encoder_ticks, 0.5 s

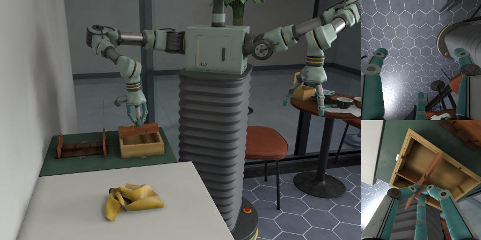R joints 104 55 -124 124 -113 73 15, 389 -249 120, -2 10 -99, -85 -52 -4, 0, tips 0 -10 147, 5 5 146, -6 5 145. L joints -11 117 4 121 -94 83 -83, 346 428 262, 0 0 -100, 0 -100 0, 142, tips 0 82 147, 71 -41 147, -71 -41 147. Torso joints 402. Base. Camera 1609 361 641, -89 -30 -35, -33 95 0
3234,2670,642,3464,766,2882,2219,0,0,-10,147,5,5,146,-6,5,145,1925,3378,2094,3427,974,2994,1108,142,0,82,147,71,-41,147,-71,-41,147,402,0,0,2048

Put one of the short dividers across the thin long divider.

3206,2661,632,3465,718,2868,2254,21,0,13,132,-19,-11,125,19,-11,125,1925,3378,2094,3427,974,2994,1108,142,0,82,147,71,-41,147,-71,-41,147,402,0,0,2048
